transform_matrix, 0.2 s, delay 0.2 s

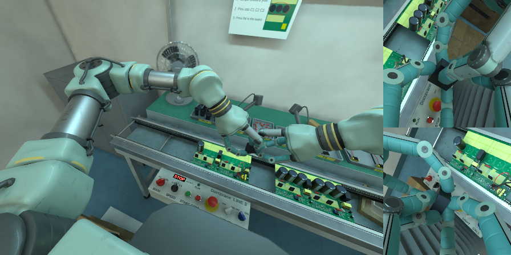R 441 -16 331, 13 69 -71, 1 -72 -69, 9, tips 0 -23 146, 5 5 145, -5 5 146. L 434 4 332, 0 -70 -71, -50 -61 61, 34, tips 0 23 146, 23 -13 146, -22 -13 146. Base. Head 22 42. Camera 103 74 671, 69 26 -68, 38 -93 3
right matrix: 0.991 0.013 0.132 0.441 -0.082 -0.722 0.687 -0.016 0.104 -0.692 -0.714 0.331; gripper: 0.009; thumb: 0.000 -0.023 0.146; index: 0.005 0.005 0.145; middle: -0.005 0.005 0.146
left matrix: 0.867 -0.499 -0.004 0.434 -0.356 -0.614 -0.704 0.004 0.349 0.612 -0.710 0.332; gripper: 0.034; thumb: 0.000 0.023 0.146; index: 0.023 -0.013 0.146; middle: -0.022 -0.013 0.146
base: 0.000 0.000 0.000
head: 0.385 0.734

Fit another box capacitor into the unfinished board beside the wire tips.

right matrix: 0.991 0.013 0.132 0.440 -0.083 -0.721 0.688 -0.017 0.104 -0.693 -0.714 0.332; gripper: 0.011; thumb: 0.000 -0.004 0.136; index: -0.015 -0.010 0.129; middle: 0.017 -0.011 0.127
left matrix: 0.867 -0.499 -0.003 0.434 -0.357 -0.615 -0.703 0.004 0.349 0.610 -0.711 0.332; gripper: 0.042; thumb: 0.000 0.029 0.146; index: 0.025 -0.015 0.146; middle: -0.025 -0.015 0.146
head: 0.384 0.734
